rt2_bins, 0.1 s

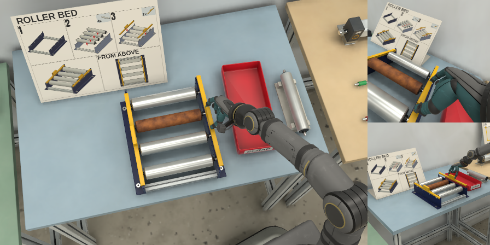R 565 29 112, 12 42 -90, 96 -29 0, 36, tips 12 6 105, 12 73 105, 5 37 56. Camera 167 343 1284, 33 -19 -93, -48 -88 1

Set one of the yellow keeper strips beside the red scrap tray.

0 134 118 115 128 128 128 190 128 128 128 128 128 128 128 128 128
